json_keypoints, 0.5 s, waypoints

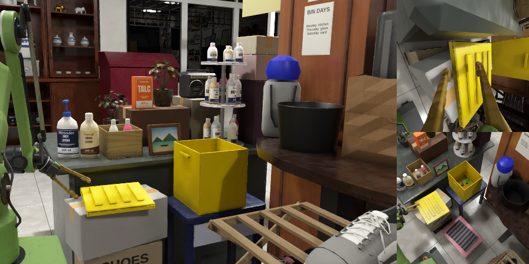R 620 -342 644, 5 -75 -65, 6 -65 76, 65. Camera -939 -76 1158, 87 -45 -17, -46 -89 2
{"arm": {"points": [613.7, -251.5, 723.0, 617.0, -314.5, 612.5, 622.1, -369.6, 676.4]}}

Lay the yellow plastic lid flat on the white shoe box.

{"arm": {"points": [611.8, -214.4, 761.6, 614.9, -277.0, 650.9, 620.1, -332.3, 714.5]}}
